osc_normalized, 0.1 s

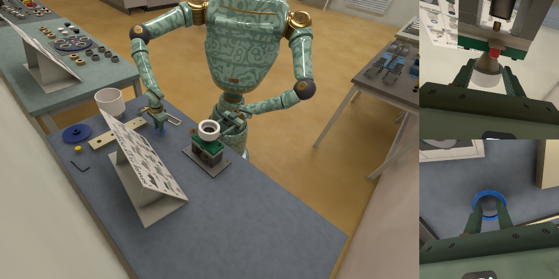R 462 -319 39, 0 0 -100, -50 -87 0, 28. L 485 -2 143, 86 -50 0, 50 86 0, 56. Base. Camera 1162 80 792, -68 -12 -73, -25 97 7

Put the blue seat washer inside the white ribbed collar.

[0.023, 0.070, 0.143, 0.000, 0.000, 0.000, 0.37, 0.000, 0.000, 0.000, 0.000, 0.000, 0.000, -0.01, 0.000, 0.000, 0.000]
